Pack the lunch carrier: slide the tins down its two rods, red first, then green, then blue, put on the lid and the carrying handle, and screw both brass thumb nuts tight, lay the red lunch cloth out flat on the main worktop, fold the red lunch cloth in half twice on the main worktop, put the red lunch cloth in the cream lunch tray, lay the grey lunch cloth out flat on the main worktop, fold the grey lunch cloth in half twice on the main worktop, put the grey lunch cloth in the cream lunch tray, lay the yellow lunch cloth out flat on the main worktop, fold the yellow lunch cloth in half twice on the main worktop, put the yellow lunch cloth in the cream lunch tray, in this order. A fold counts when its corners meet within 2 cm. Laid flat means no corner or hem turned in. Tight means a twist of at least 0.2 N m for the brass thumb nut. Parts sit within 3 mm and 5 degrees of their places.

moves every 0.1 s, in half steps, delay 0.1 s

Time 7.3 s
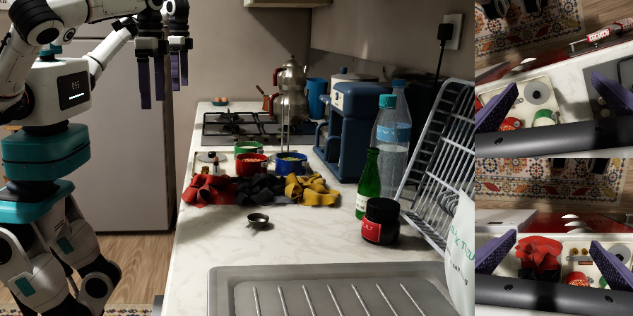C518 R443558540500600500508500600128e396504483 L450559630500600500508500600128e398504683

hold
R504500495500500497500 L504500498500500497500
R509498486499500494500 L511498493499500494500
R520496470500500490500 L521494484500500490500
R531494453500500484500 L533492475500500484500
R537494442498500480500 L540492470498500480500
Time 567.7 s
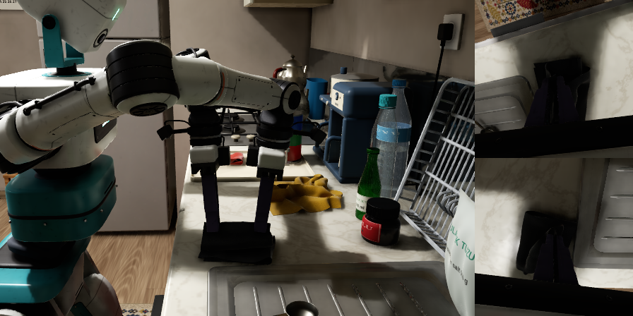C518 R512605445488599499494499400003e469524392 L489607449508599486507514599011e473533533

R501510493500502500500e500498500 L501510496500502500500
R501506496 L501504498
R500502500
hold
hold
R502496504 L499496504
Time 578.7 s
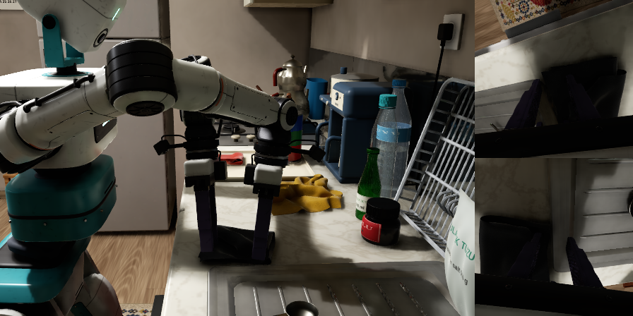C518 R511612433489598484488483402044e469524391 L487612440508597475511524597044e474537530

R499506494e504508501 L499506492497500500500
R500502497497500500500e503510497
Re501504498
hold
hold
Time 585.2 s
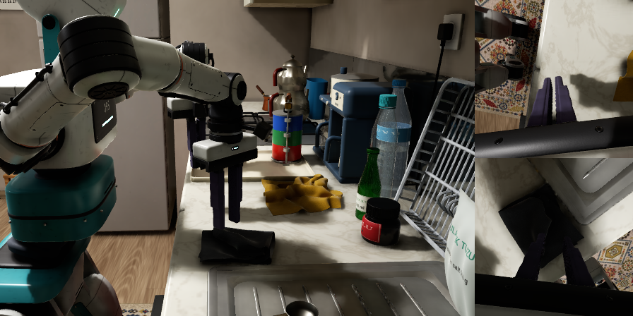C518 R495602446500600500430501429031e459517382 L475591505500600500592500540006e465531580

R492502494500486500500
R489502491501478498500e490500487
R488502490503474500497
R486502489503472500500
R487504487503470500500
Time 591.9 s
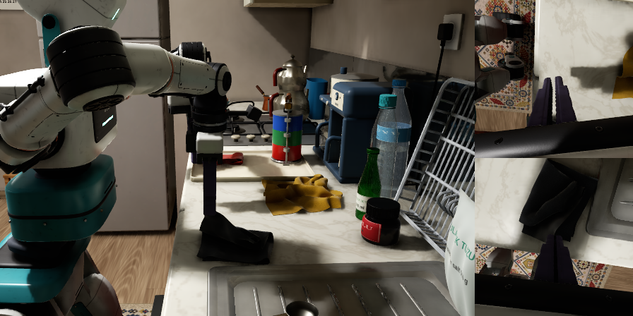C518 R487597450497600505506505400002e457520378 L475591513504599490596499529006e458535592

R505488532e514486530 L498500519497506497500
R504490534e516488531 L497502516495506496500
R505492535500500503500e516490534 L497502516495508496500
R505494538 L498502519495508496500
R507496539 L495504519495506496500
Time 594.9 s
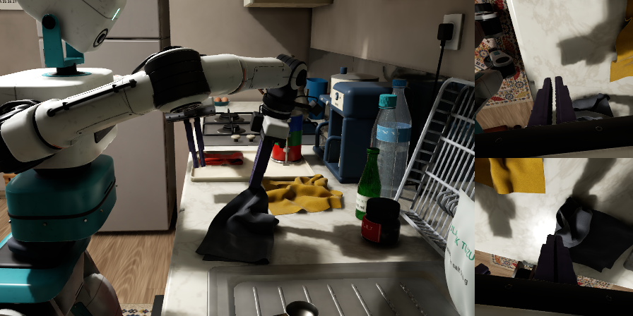C518 R511594480476596515505517402002e478527413 L476595516517595473598485511006e446544607

R519500477506498505500 L505502484498500496500
R514500483503500503500 L504500488
R508500491502500501500 L502500494
hold
hold
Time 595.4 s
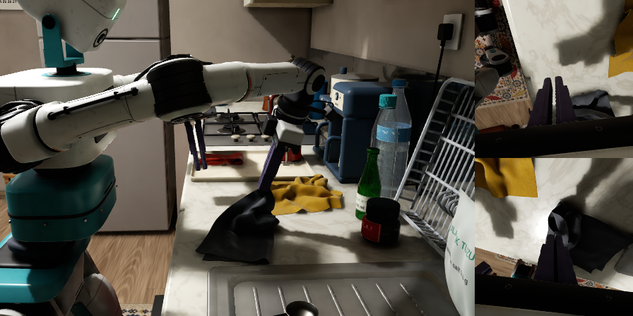C518 R515594475472594519505521402002e479530411 L477596513519594473598483511006e449543604

hold
hold
L498500490500496503500
L496500479500490503503
L496502466501484506500
L494502457501480508505
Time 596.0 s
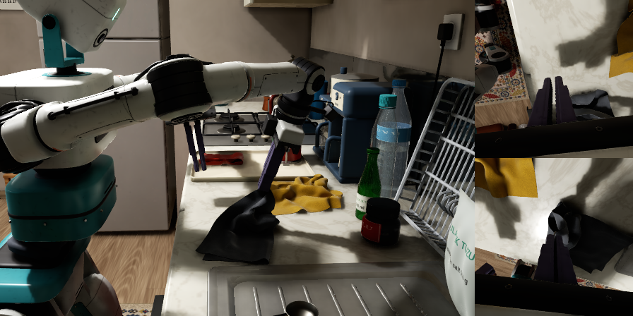C518 R515594475472594518506521402002e479530411 L477596510519595474598485516007e451543602

L494502454501478508500
L494504454501478508503e537478448
L494504454501480508500
L495504452501480508500
L494504454501480508500
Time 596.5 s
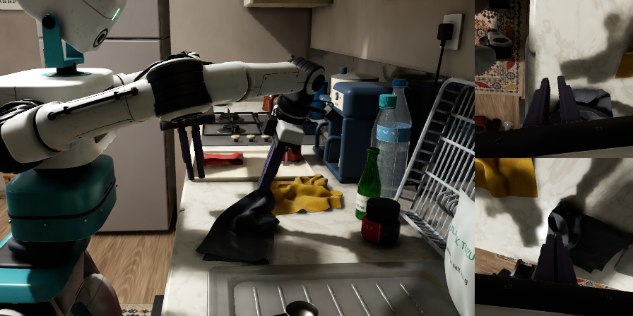C518 R515594475472594518506521402002e479530411 L475597497516596479593493535014e462538588

L495504455502478507504
L497504456502478507500
L498504455501480508500
L497504453499478507500
L497506453501476506503
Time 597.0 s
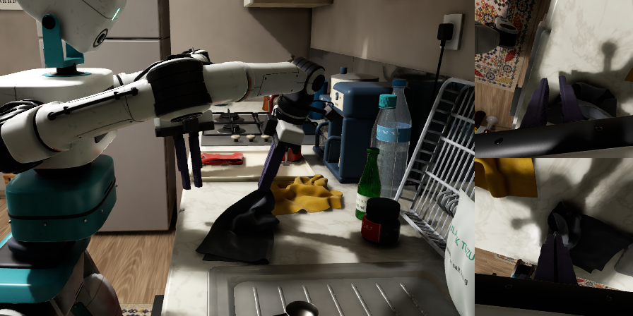C518 R515594475472594518506521402002e479530411 L474598485512598483584499553018e470535572

L498506455501476506500
L501506454501474506500
L504506454501474506500e507490447
L507506454501474506500
L509508454501474506500
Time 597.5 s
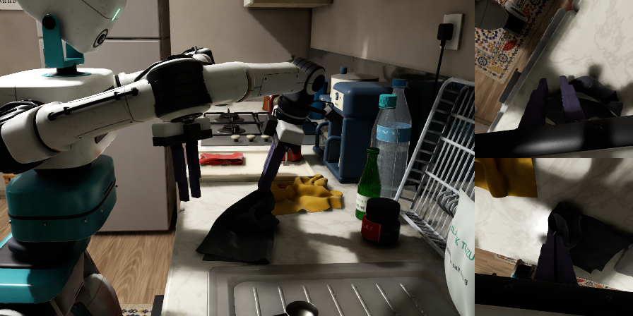C518 R515594475472594518506521402002e479530411 L474600472510599487569502572021e473533557

L509508454502474504503
L509510454502474504500
L511510455501474506504
L512512456501474506500
L513512459500474503500
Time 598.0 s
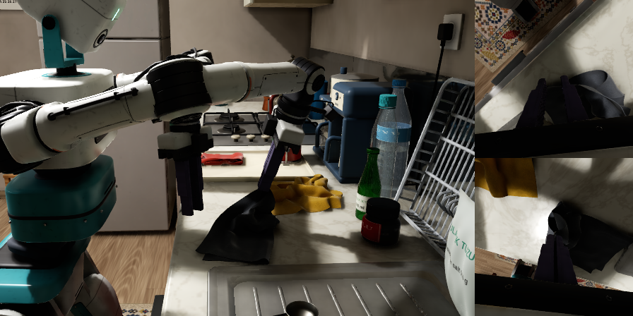C518 R515594475472594518506521402002e479530411 L477603459507599492548504588025e474534541

L512516460500476503500
L512518460502478504500
L513524462502482504500
L513530464500486503500e495514462
L510536478499490502500e497514475
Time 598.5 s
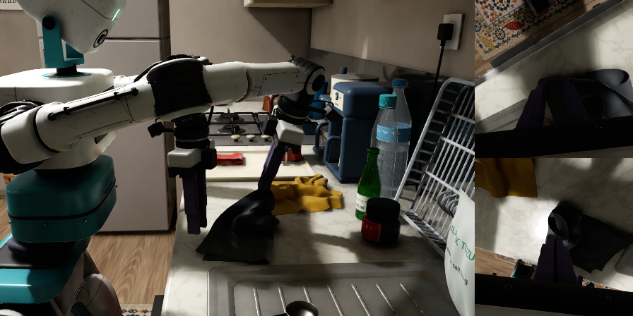C518 R515594475472594518506521402002e479530411 L481608448504600495529503596025e473537528

L506538489499494502500
L503534497
L500526500
L500516500
hold
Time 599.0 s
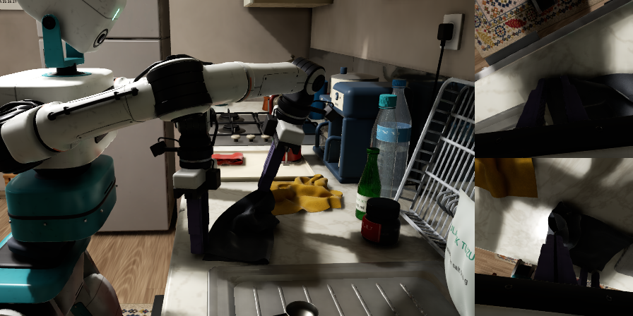C518 R515594475472594518506521402002e479530411 L482617446503600495525504597025e473542524

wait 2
L500500500
L500504500
L500506500
L498506499
L498506499
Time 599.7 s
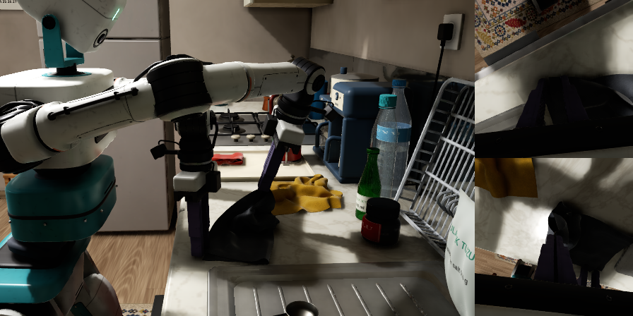C518 R515594475472594518506521402002e479530411 L482618446503600495525504597025e473542524

L500508500
R500500500 L500508500500500500496
hold
L500508500500500500492
hold
L498506499500500500497
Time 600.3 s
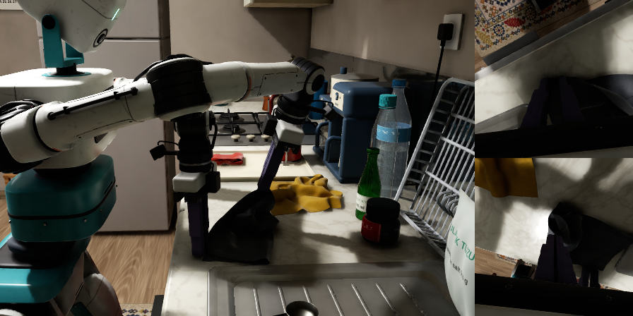C518 R514594475472594518506521402002e479530411 L482618446504600495525504597018e473542524

hold
L498506499499500502497
hold
hold
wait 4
L500506500500500500495
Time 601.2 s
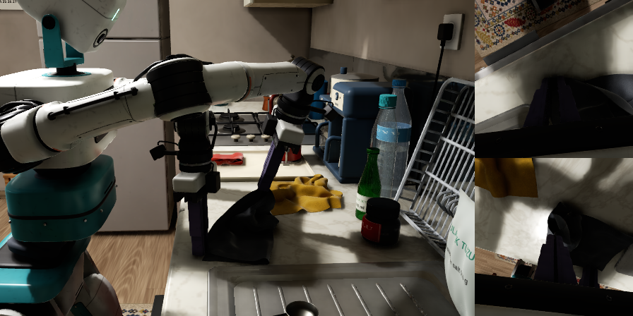C518 R514594475472594518506521402002e479530411 L482618446504600495525504597013e473542524

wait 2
L500504500499500502504
hold
L500504500500500500510
hold
L500506500500500500491
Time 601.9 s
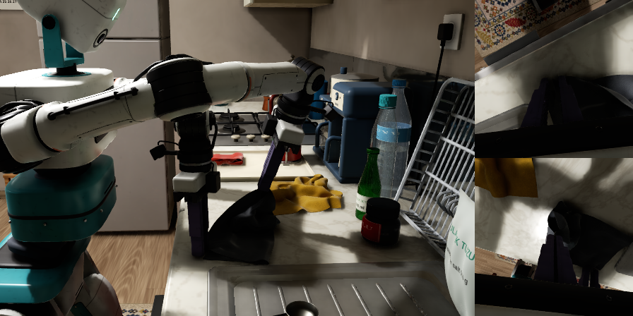C518 R514594475472594518506521402002e479530411 L482618446504600495525504597017e473542524

hold
hold
L500500500
hold
hold
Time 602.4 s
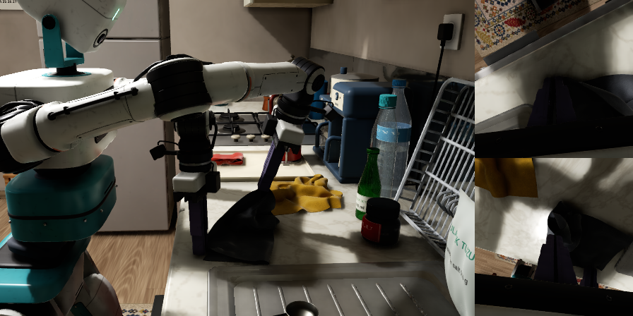C518 R514594475472594518506521402002e479530411 L482618446504600495525504597007e473542524

hold
hold
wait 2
L500500500500500500495
hold
hold
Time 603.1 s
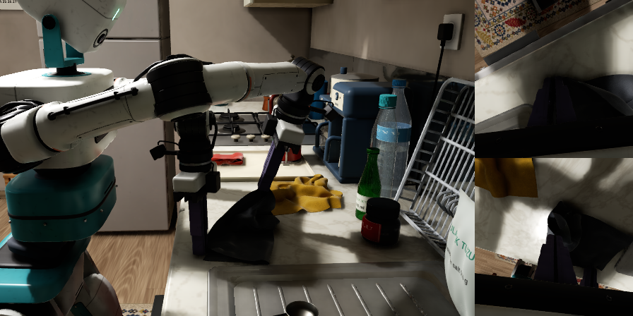C518 R514594475472594518506521402002e479530411 L482618446504600495525504597007e473542524

hold
hold
hold
hold
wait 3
L500496500
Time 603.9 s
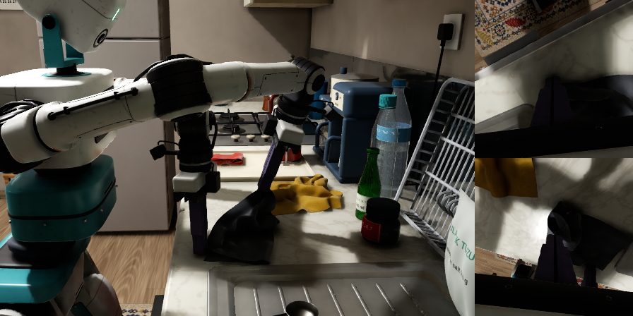C518 R514594475472594518506521402002e479530411 L482618446504600495525504597001e473542524

L499492502
L497486503500502500500
L497482503
L497480503500502500500
L499480504
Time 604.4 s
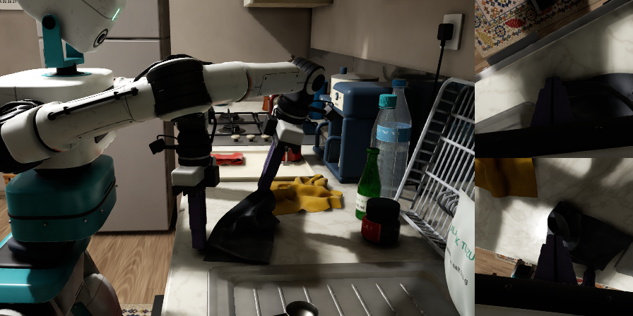C518 R514594475472594518506521402002e479530411 L481614446504600495526504596001e473541524

L499480504500502500500
L497480503501504498500
L497484503
L497490500
hold
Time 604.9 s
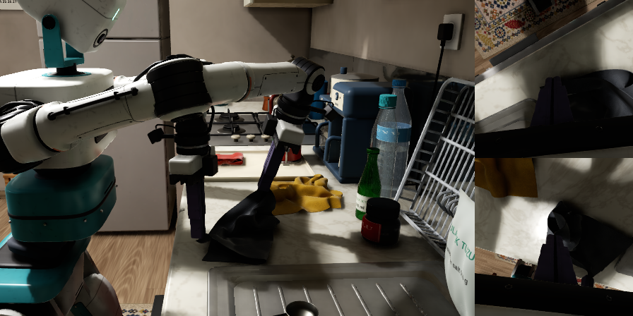C518 R514594475472594518506521402002e479530411 L481610447504600495528503596001e473538525

L500498500
hold
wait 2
R501494496498504499500 L497492503500506500500
R502486491497508497500 L494482508500512500500
R501480486494512498500 L490472512498518499500
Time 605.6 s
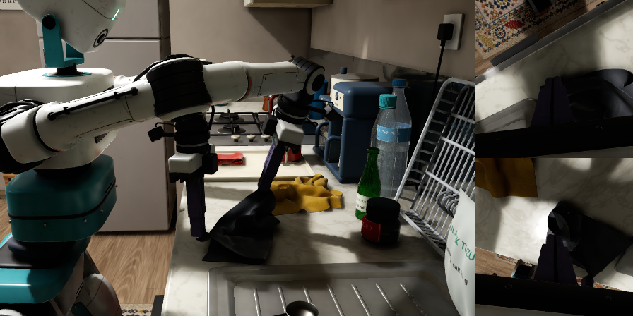C518 R515593475472594518505520402002e478530411 L481608448504600495530503595001e473538526

R501476483494516498500 L489466517498522499500
R501472480493518497500 L488464518498524499500
R500472477493518497500 L488464521500524500500
R497474475493520497500 L487466523500526500500e498478524
R496476473491524495500 L487466523500528500500e498480524
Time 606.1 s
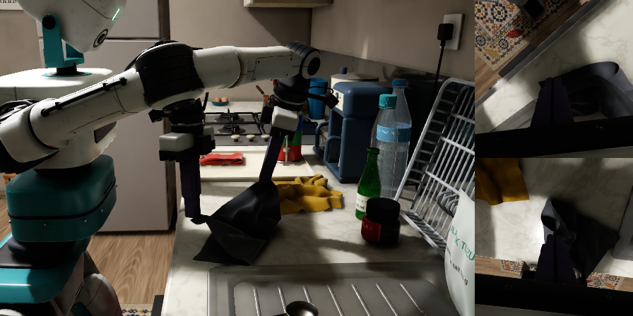C518 R515587470478596516491515402002e475524407 L477599452504600493549504587001e473534532

R496474471491526495500 L484466523501530498500
R494474469491528495500 L484468526501530498500
R490476468491528495500 L486468527500530497500
R490476468491528495500 L484468529500530497500
R488476470491526495500 L486470527501528498500
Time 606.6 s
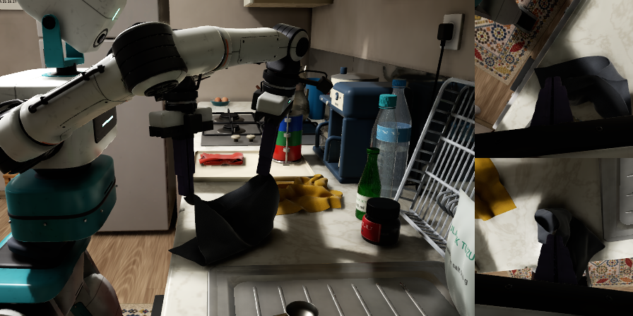C518 R513580461487598513467508406002e470517399 L473590459504600492571503570001e473530539

R488478470493526497500 L485472524501528498500
R489480473493526497500 L485472524501530498500
R487480474494526495500 L487472526501530498500
R483480476497526495500 L487474526504530498500
R482482475497526495500 L488476524504530498500
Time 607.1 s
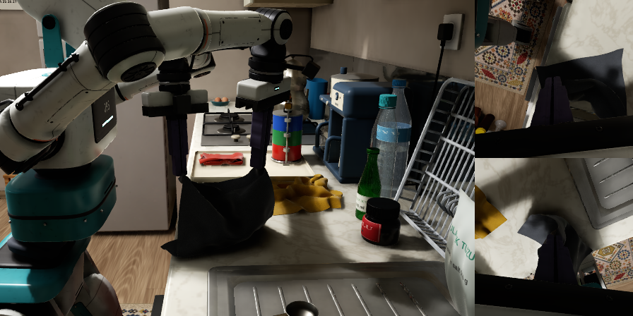C518 R510574454494599508444504417002e463512393 L469582466504600491588501548001e473528546

R479482475497526495500 L485476524504530498500
R476482478499526494500e465480474 L487476526503530497500
R472482480499526494500 L488476524501530498500
R472482480498526496500 L488478524503530500500
R471484479497526495500 L488478524504530498500e493488515
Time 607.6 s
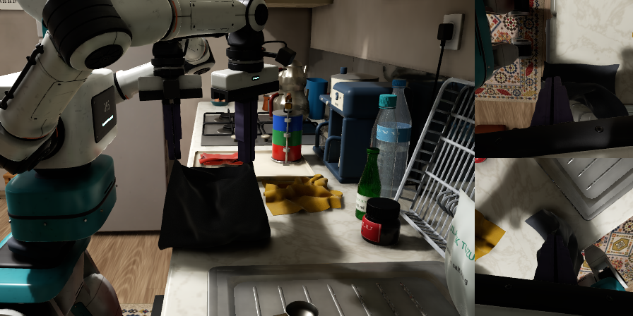C518 R504569447502600508426507433002e454507385 L466575473504600492598498520001e472527551

R470486480497526495500 L490478522504530498500e488476518
R467484484497524495500 L488478521504532498500e486472520
R467484484498524496500 L491480521504532498500e490480515
R467488484499526494500 L492482519503530500500e489482517
R466490485499526494500e474500479 L492482516501530498500e486478517
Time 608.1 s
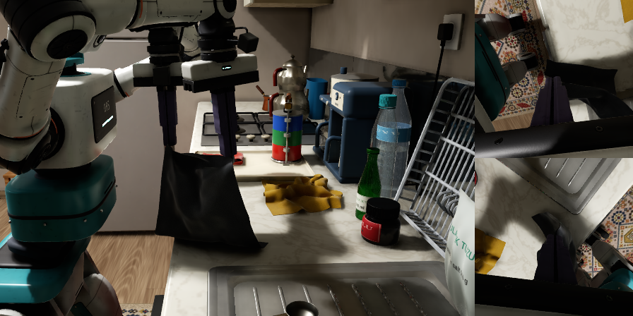C518 R495564442509599504412510453002e444504379 L463569479503600494599496491001e469522555

R466488488498526496500e485506480 L493482515503530497500e490484512
R468488489500524497500 L494484513504530498500e496492505
R468490489501522498500 L496484512503530500500e492488507
R463490488503522500500 L494484511503530500500e487480510
R461492491503524503500e483508483 L493484512503530500500e489484507
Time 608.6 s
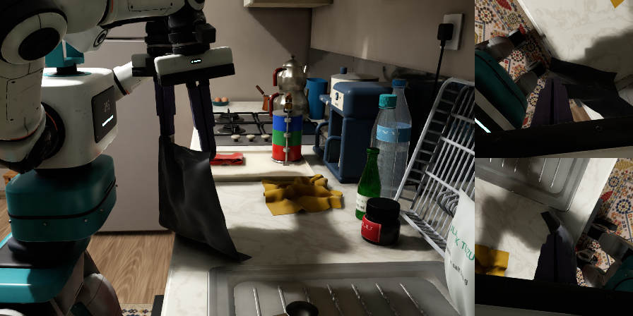C518 R486561439515599501404514475002e438504374 L461565483503600495593495462001e467518558

R461492491503524503500e491514482 L494486511503530500500e491486505
R461492491503522500500e485510483 L497486510504530498500e488482506
R458492494503522500500 L495486509504530498500e490486502
R455492495503522500500 L495486509503530500500e490486502
R457494496504522501500 L497488507504530501500e488482506
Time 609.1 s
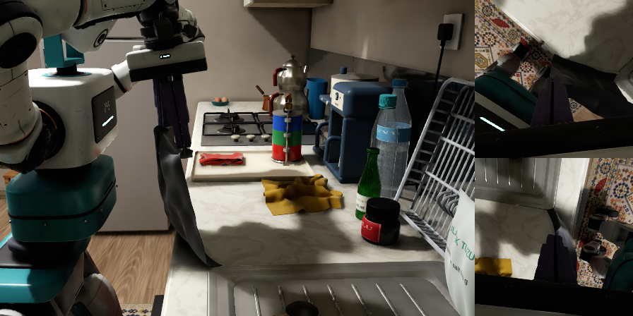C518 R475559436515599501401515497002e432507369 L460561486503600498578496437001e464513560

R457494496504522501500 L498490506503530500500e492488501
R455494495502522501500 L496490505503528500500e498498499
R463496498502518501500 L498492506503524500500e498498499
R474498500502512501500e493506492 L499494504503518500500e496492499
R486500499502506501500e502508494
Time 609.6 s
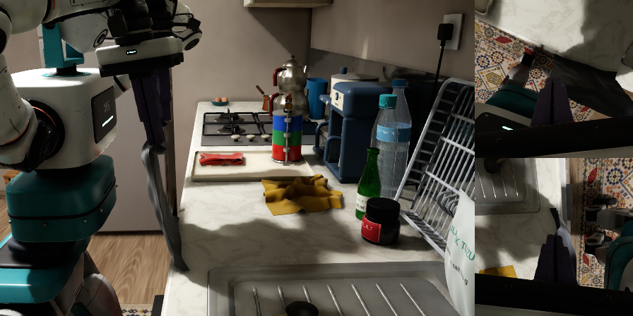C518 R464557435516599501403515517002e426506367 L459558488503600500558498419001e462511560

L501500498500502500500
hold
L500500500
hold
hold
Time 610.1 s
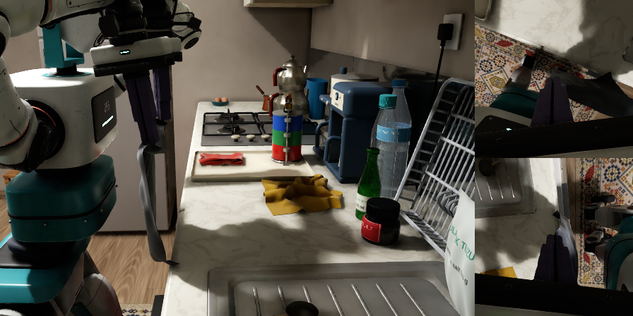C518 R462557435515599501403515520002e426508366 L459557488503600500555498417001e462510560

hold
hold
hold
hold
hold
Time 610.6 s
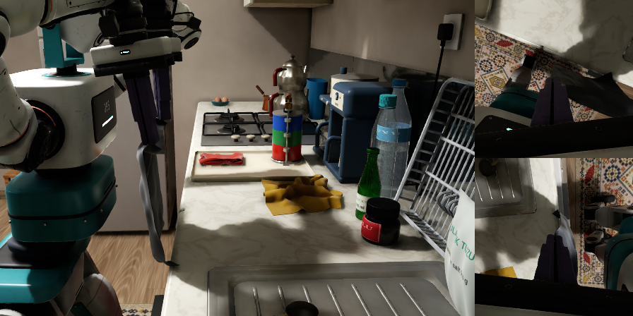C518 R462557435515599501403515520002e426508366 L459557488503600500555498417001e462510560

hold
hold
hold
hold
hold
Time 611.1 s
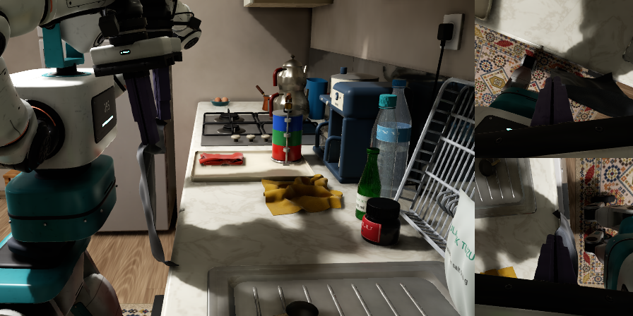C518 R462557435515599501403515520002e426507366 L459557488503600500555498417001e462510560

hold
hold
hold
R493500499500498500500 L493500499499502502500
R486500499500494503500 L486500499499504504500
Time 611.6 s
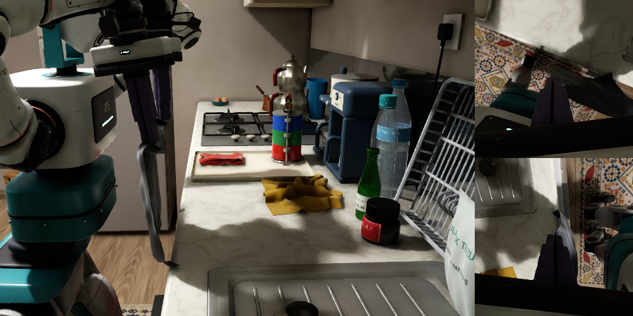C518 R462557435515599501403515519002e426507366 L459557488503600500555498416001e462510560

R478502498498488506500 L478504498501506508500
R476506498497484507500 L476506498500508510500
R478510498498484509500 L478508498498510512500
R483512499498484509500 L483510499498508512500
R488512498498486509500 L490514500501508508500
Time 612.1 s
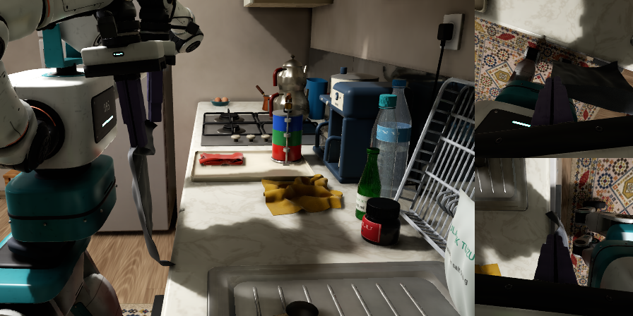C518 R456559435510600501401509507002e426509365 L453559487494600499549502413001e463512560

R494514501498488506500 L494516501499510504500
R497518500499490504500 L497518500499510502500
R497522500499490502500 L498520499500510500500
R497524500499490502500 L498524499500510500500
R498526499500492503500 L500526500500508500500e505510504
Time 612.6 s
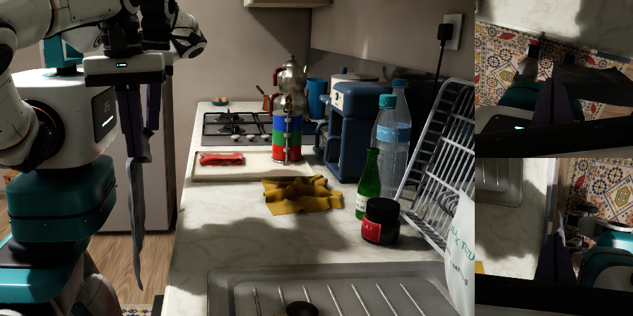C518 R455564435505600500400505496002e428510364 L452564487491600500541503409001e465516560

R500524500500494503500 L502524501500508500500e503508505
R500516500500494500500 L500518500
R500508500 L500508500498502499500
hold
hold
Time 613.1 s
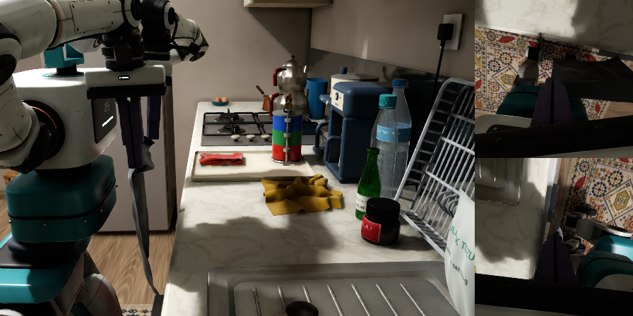C518 R455568435504600500401504491002e429512364 L452568487492600499537502407001e467518560

L500500500
hold
hold
hold
hold
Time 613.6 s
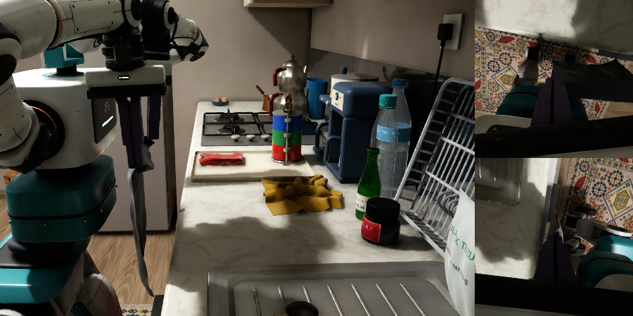C518 R455568435504600500400504491002e429512364 L452568487492600499537502407001e466518560

hold
hold
hold
hold
hold
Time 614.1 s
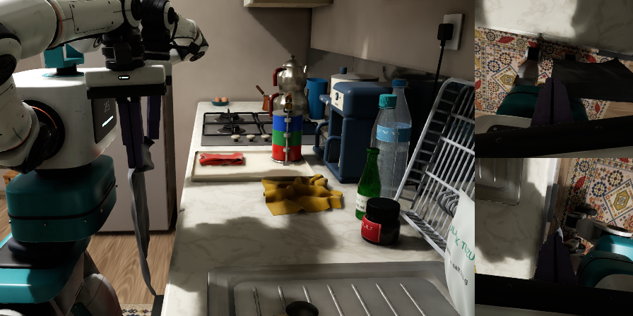C518 R455568435504600500400504491002e429512364 L452568487492600499537502407001e466518560

hold
hold
hold
R508500499 L507500501500504500500
R518500500 L517500501501506498500
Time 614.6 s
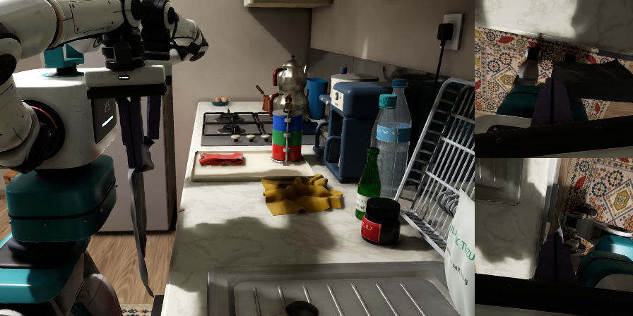C518 R455568435504600500401504491002e429512364 L452568487492600499536502407001e466518560

R528502500 L529500503501506496500
R536502501500498497500 L537500502501508493500
R539500503 L539500503499510492500
R539500503500500497500 L537502502501512493500e493490505
R539502503500500497500 L537502502501510493500e488480506
